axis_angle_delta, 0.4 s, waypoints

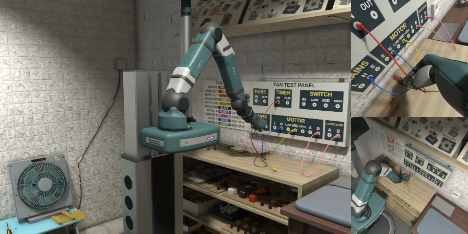R 65 557 170, -56 62 -54, 83 39 -40, 0, tips 14 41 125, 17 51 125, 7 45 63. Base. Camera 1015 -828 457, -75 65 -14, 66 75 -1

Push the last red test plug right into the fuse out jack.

position: -0.8 -0.5 -0.4; rotation: -0.54 -0.83 0.13 0.2; thumb: 0.2 1.2 -0.4; index: 0.2 -1.1 -0.4; middle: 0.0 0.0 0.0
base: 0.0 0.0 0.0
